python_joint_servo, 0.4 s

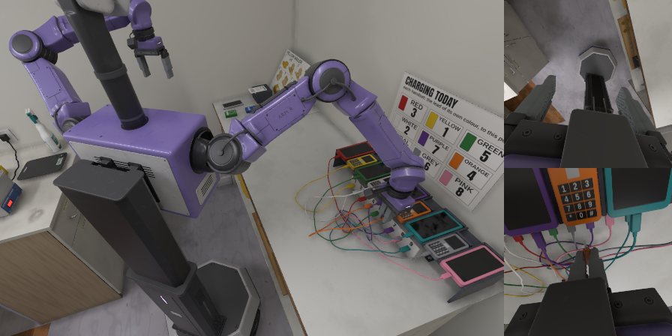R joints 135 39 -61 91 49 -49 -28, 226 -689 124, 0 1 -100, -80 -59 0, 9. L joints 156 43 60 107 97 120 -167, 387 172 488, 0 0 -100, 0 -100 0, 94. Torso joints 834. Base. Camera -364 -493 828, 68 30 -67, 33 -94 -9
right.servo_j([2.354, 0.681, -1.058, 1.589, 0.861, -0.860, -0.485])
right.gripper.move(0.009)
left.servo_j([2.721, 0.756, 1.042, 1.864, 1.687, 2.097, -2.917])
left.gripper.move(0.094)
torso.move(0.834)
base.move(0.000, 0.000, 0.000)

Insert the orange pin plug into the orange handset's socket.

right.servo_j([2.319, 0.728, -1.025, 1.533, 0.856, -0.844, -0.479])
right.gripper.move(0.000)
left.servo_j([2.721, 0.754, 1.042, 1.864, 1.687, 2.098, -2.917])
